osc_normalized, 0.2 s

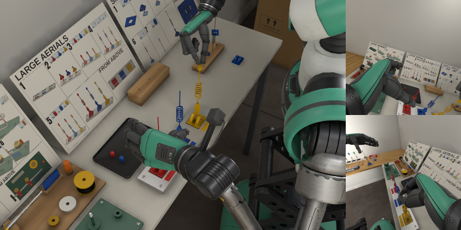R 370 -93 281, -32 60 -73, 86 50 3, 0, tips 15 38 125, 17 53 126, 6 44 74, -10 40 66, -21 39 60. L 408 246 371, 21 -80 -57, -98 -14 -17, 96, tips 15 12 123, 21 -106 124, 4 -106 125, -13 -107 122, -28 -104 102. Base. Camera 259 802 1081, 13 -64 -76, -98 -20 0

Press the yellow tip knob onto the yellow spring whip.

[0.001, 0.000, -0.014, 0.000, 0.000, 0.000, 1.00, 0.000, 0.018, 0.001, 0.000, 0.000, 0.000, 0.000, 0.000, 0.000, 0.000, 0.000, 0.000, 0.000, 0.000, 0.000, 0.000, 0.000, 0.000, 0.000, 0.000, 0.000, -1.00, 0.000, 0.000, 0.000, 0.000, 0.000, 0.000, 0.000, 0.000, 0.000, 0.000, 0.000, 0.000, 0.000, 0.000, 0.000, 0.000, 0.000, 0.000]
